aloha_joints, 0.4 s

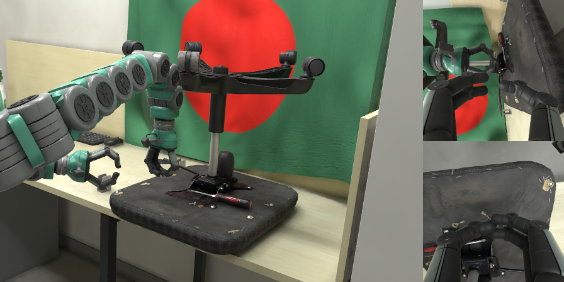R joints 53 22 -28 1 21 33 -73, 749 -321 142, 0 0 -100, 23 97 0, 0, tips 0 -6 129, 12 5 130, -12 0 128. L joints -15 15 -21 31 -7 -28 26, 678 -219 162, 61 -79 -11, -3 11 -99, 16, tips 0 17 130, 12 -15 131, -12 -16 130. Camera -406 -931 591, 90 36 -25, 39 -92 7
[-0.255, 0.261, -0.369, 0.539, -0.129, -0.490, 0.459, 0.13, 0.000, 0.017, 0.130, 0.012, -0.015, 0.131, -0.012, -0.016, 0.130, 0.924, 0.378, -0.486, 0.022, 0.360, 0.577, -1.278, 0.00, 0.000, -0.006, 0.129, 0.012, 0.005, 0.130, -0.012, 0.000, 0.128]

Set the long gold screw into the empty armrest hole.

[-0.204, 0.274, -0.456, 0.520, -0.013, -0.500, 0.243, 0.12, 0.000, 0.017, 0.130, 0.012, -0.015, 0.131, -0.012, -0.016, 0.130, 0.901, 0.374, -0.471, 0.028, 0.363, 0.575, -1.333, 0.00, 0.000, -0.002, 0.127, 0.012, -0.002, 0.126, -0.012, -0.001, 0.127]
